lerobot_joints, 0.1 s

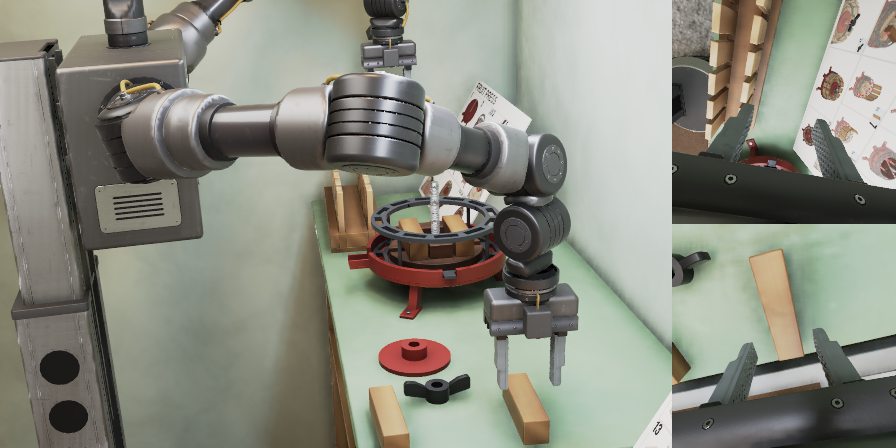R joints 106 50 -127 88 -66 11 -136, 532 -459 78, 0 0 -100, 99 -12 0, 58. L joints 130 39 -133 88 -76 30 37, 552 401 272, 0 0 -100, 100 -8 0, 60. Torso joints 711. Base. Camera 141 -1444 676, 14 93 -34, 98 -17 -6
{"right_j1.pos": 105.8, "right_j2.pos": 50.3, "right_j3.pos": -126.9, "right_j4.pos": 88.3, "right_j5.pos": -65.9, "right_j6.pos": 10.7, "right_j7.pos": -136.2, "right_grip.pos": 53, "left_j1.pos": 130.1, "left_j2.pos": 39.1, "left_j3.pos": -132.7, "left_j4.pos": 88.5, "left_j5.pos": -75.8, "left_j6.pos": 30.4, "left_j7.pos": 37.3, "left_grip.pos": 55, "t1.pos": 710.9, "forward.pos": 0.0, "left.pos": 0.0, "turn_left.pos": 0.0}

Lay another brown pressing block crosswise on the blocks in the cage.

{"right_j1.pos": 101.0, "right_j2.pos": 50.1, "right_j3.pos": -124.8, "right_j4.pos": 86.1, "right_j5.pos": -64.4, "right_j6.pos": 8.8, "right_j7.pos": -137.4, "right_grip.pos": 53, "left_j1.pos": 129.9, "left_j2.pos": 39.0, "left_j3.pos": -132.7, "left_j4.pos": 88.4, "left_j5.pos": -75.7, "left_j6.pos": 30.3, "left_j7.pos": 37.3, "left_grip.pos": 55, "t1.pos": 711.6, "forward.pos": 0.0, "left.pos": 0.0, "turn_left.pos": 0.0}
